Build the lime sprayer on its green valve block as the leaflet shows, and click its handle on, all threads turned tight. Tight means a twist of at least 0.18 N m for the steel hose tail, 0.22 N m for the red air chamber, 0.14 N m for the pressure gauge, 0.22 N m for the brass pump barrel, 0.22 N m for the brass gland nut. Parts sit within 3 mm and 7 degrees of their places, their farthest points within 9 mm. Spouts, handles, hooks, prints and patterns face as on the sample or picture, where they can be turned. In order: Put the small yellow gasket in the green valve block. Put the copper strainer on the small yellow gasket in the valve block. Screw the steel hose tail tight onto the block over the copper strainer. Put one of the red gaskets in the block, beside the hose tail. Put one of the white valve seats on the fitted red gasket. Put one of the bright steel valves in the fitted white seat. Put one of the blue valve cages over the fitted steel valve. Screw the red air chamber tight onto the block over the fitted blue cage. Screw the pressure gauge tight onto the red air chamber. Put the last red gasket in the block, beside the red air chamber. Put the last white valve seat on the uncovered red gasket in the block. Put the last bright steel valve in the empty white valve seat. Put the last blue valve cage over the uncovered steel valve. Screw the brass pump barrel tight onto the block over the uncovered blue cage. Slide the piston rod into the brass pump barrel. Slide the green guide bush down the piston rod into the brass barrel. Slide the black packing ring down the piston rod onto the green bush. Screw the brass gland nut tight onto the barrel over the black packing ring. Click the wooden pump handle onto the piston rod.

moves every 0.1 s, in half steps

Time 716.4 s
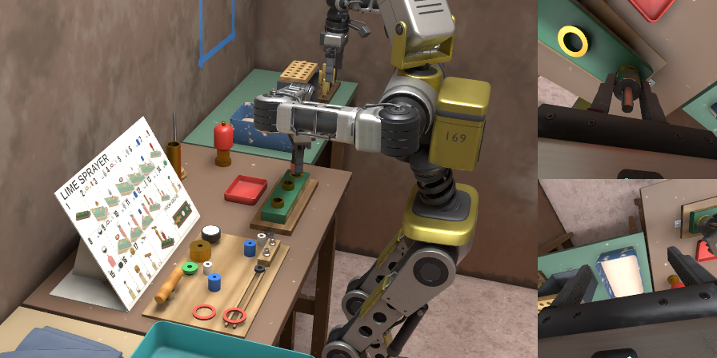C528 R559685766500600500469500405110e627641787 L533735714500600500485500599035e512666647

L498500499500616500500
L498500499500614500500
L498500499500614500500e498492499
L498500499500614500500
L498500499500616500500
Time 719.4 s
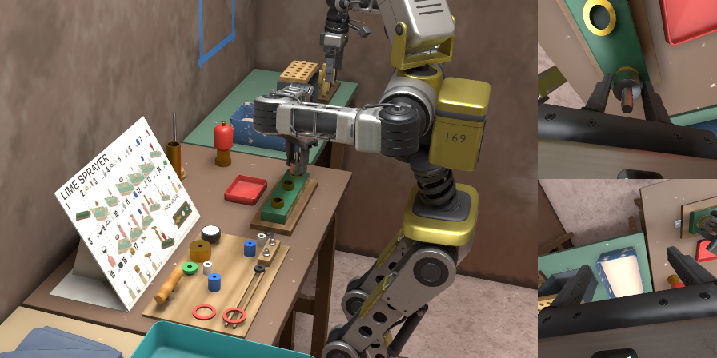C528 R559685766500600500469500405110e627641787 L533735714500600500430500571043e512666646

L500500500500394500500
L500500500500394500500
L500500500500396500500e499502497
L500500500500396500500
L500500500500394500500
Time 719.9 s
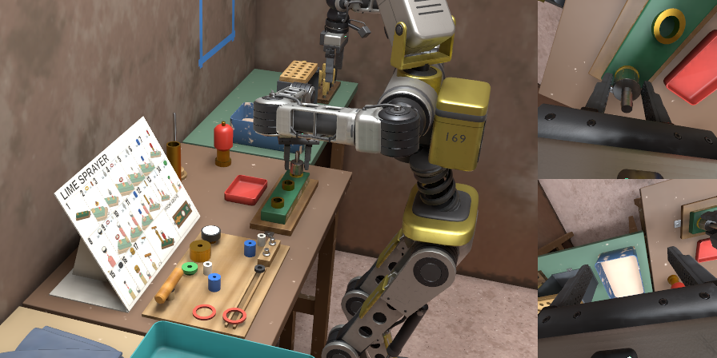C528 R559685766500600500469500405110e627641787 L533735714500600500400500493043e512667646

L500500500500394500500e499504497
L500500500500396500500
L500500500500396500500
L500500500501394498500e499504497
L500500500501402498500
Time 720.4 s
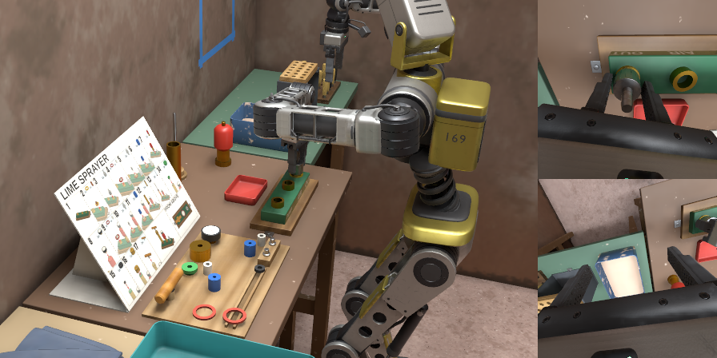C528 R559684766500600500469500405110e627641787 L533735714500600500457500410043e512668646

L500500500500438500500
L500500500500476500500
L500500500
L500500500500500500481
hold
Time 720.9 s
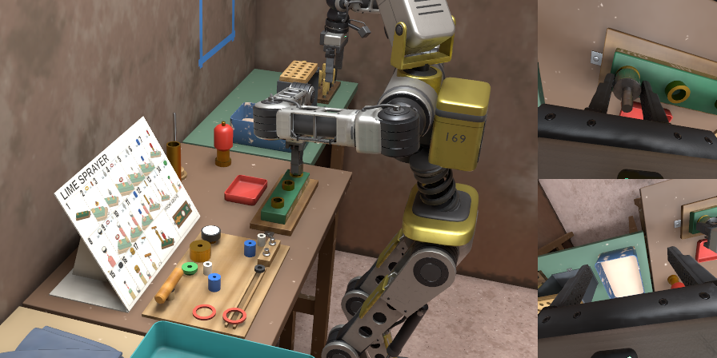C528 R559685766500600500469500405110e627641787 L533735714500600500474500403035e512669646

hold
hold
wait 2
L500500500500546500500
L500500500500594500500
L500500500500614500500e498490499
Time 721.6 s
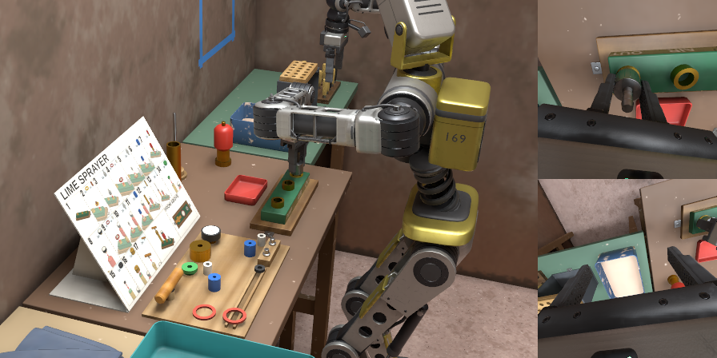C528 R559685766500600500469500405110e627641787 L533735714500600500436500423035e513669646

L500500500500614500500
L500500500500614500500
L498500499500614500500
L498500499500614500500e501492503
L498500499500616500500
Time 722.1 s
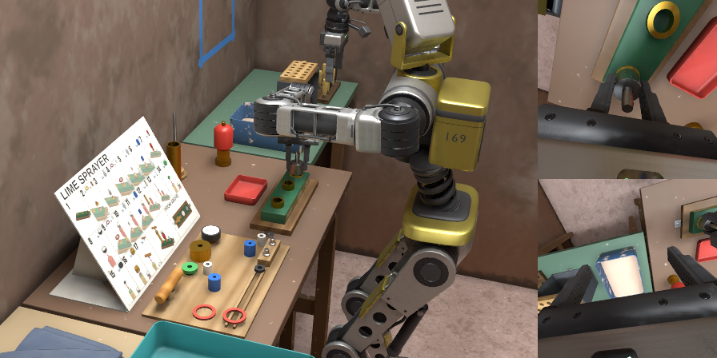C528 R559684766500600500469500405110e627641787 L533735714500600500401500516035e513667646

L498500499500616500500
L498500499500614500500e498492499
L498500499500614500500
L498500499500614500500
L498500499500614500500e500494500
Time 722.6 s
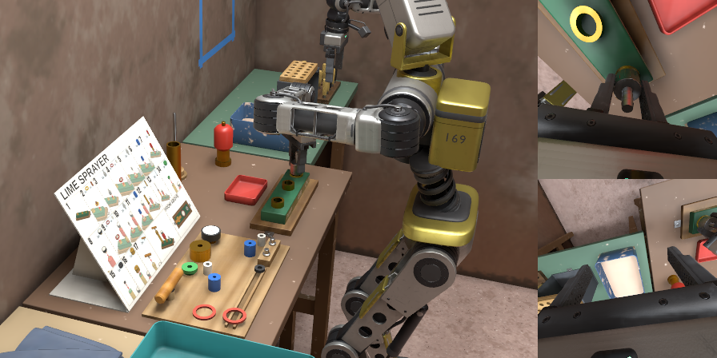C528 R559685766500600500469500405110e627641787 L533735714500600500455500589035e513666647

L498500499500616500500
L498500499500616500500
L498500499500614500500e501494503
L498500499500614500500
L498500499500614500500
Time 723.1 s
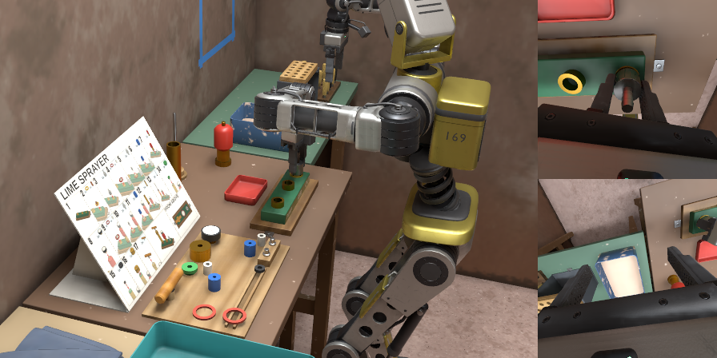C528 R559685766500600500469500405110e627640787 L533736714500600500563500578035e513665647

L498500499500614500500
L498500499500616500500e498492499
L500500500500616500500
L500500500500608500500
L500500500500568500500
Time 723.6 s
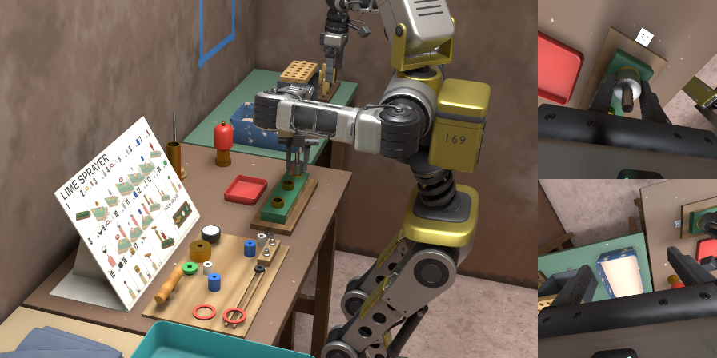C528 R559685766500600500469500405110e627641787 L533736714500600500599500490035e513664647

L500500500500526500500
hold
hold
L500500500500500500510
L500500500500500500508
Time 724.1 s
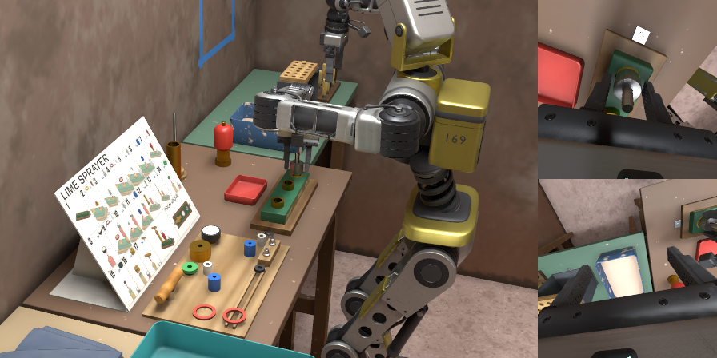C528 R559685766500600500469500405110e627641787 L533736714500600500599500485045e513664647

L500500500500492500500
L500500500500454500500e499496497
L500500500500412500500
L500500500500390500500
L500500500500386500500e500502500
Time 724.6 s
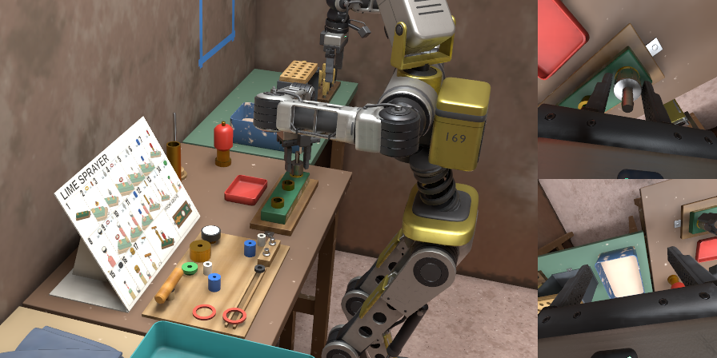C528 R559685766500600500469500405110e627641787 L533736714500600500593500537043e513665647

L500500500500384500500
L500500500500384500500
L500500500500386500500e500500500
L500500500500386500500
L500500500500386500500
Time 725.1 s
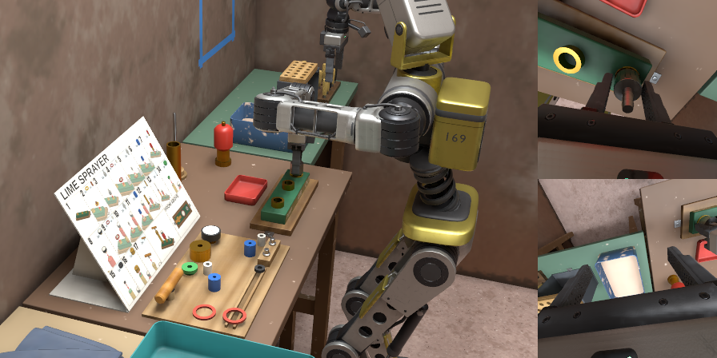C528 R559685766500600500469500405110e627641787 L533736714500600500504500600043e512665647

L500500500500386500500
L500500500500386500500e500502500
L500500500500384500500
L500500500500384500500
L500500500500386500500e500502500
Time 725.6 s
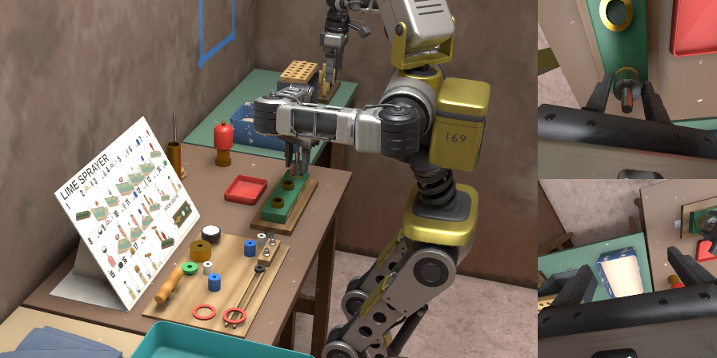C528 R559685766500600500469500405110e627641787 L533736714500600500415500553043e512667646

L500500500500386500500
L500500500500386500500
L500500500500386500500e499504497
L500500500500386500500
L502500501500384500500
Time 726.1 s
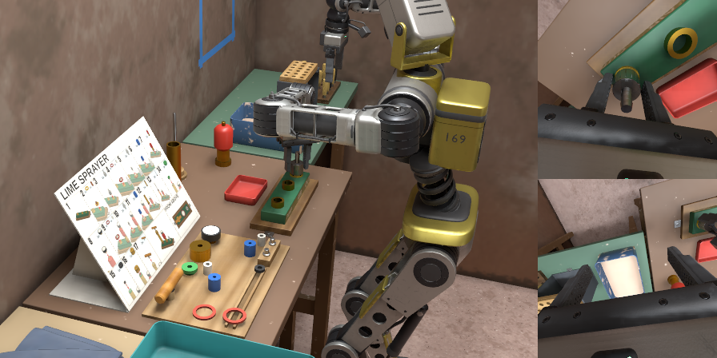C528 R559685766500600500469500405110e627641787 L533736714500600500411500454043e512667646

L500500500500384500500e502508501
L500500500500386500500
L500500500500394500500e500500500
L500502500500432500500
L500500500500474500500
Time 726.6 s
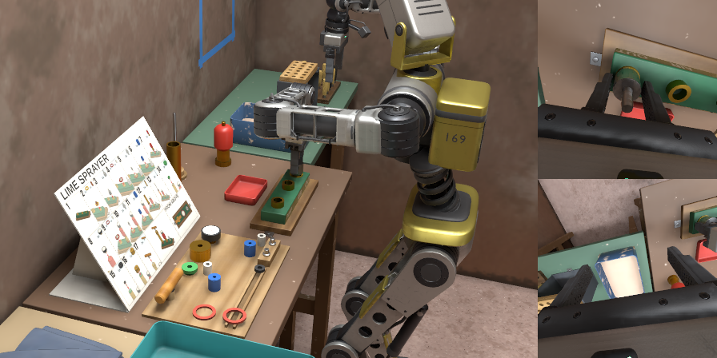C528 R559685766500600500469500405110e627641787 L533736714500600500473500404043e513669646

hold
L500500500501500498481
hold
L500500500500500500500
hold
L500500500500508500500
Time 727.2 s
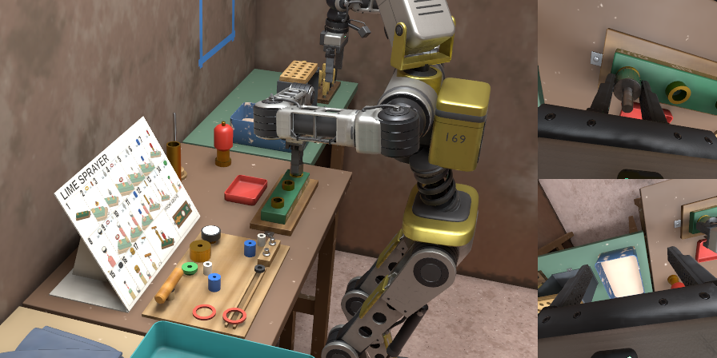C528 R559685766500600500469500405110e627641787 L533736714500600500474500403035e513669646

L500500500500546500500
L500500500500588500500
L500500500500610500500
L500500500500614500500e501492503
L500500500500616500500
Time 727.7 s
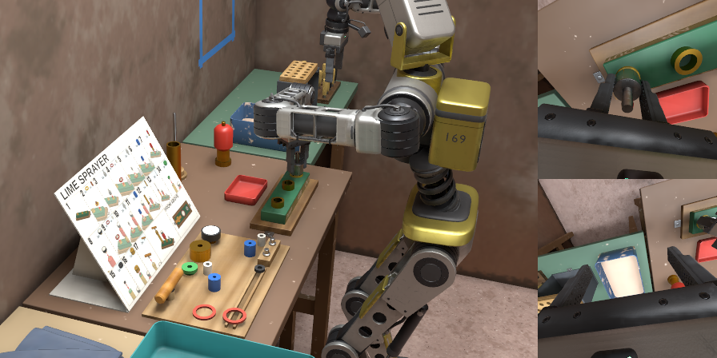C528 R559685766500600500469500405110e627641787 L533736714500600500416500446035e513668646

L500500500500616500500
L498500499500614500500e499490502
L498500499500614500500
L498500499500614500500
L498500499500616500500
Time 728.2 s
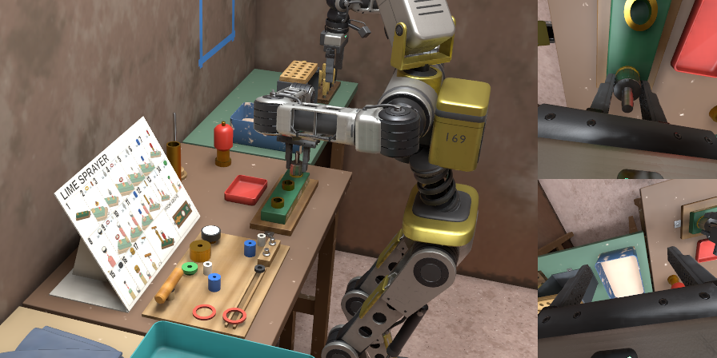C528 R559685766500600500469500405110e627641787 L533736714500600500411500546035e513667647

L498500499500616500500e500494500
L498500499500614500500
L498500499500614500500
L498500499500614500500e498492499
L498500499500614500500
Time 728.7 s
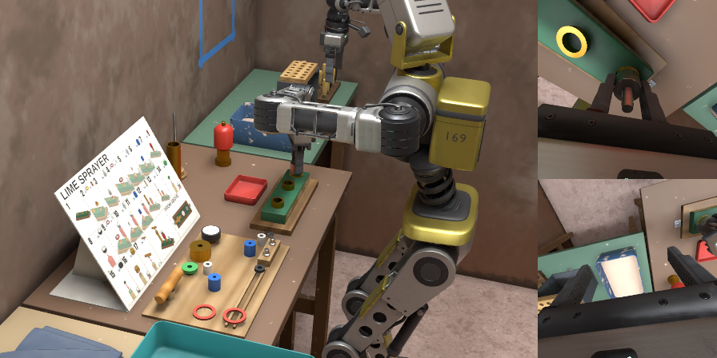C528 R559685766500600500469500405110e627641787 L533736714500600500495500600035e513665647

L498500499500616500500
L498500499500616500500
L498500499500614500500e501492503
L498500499500614500500
L500500500500614500500
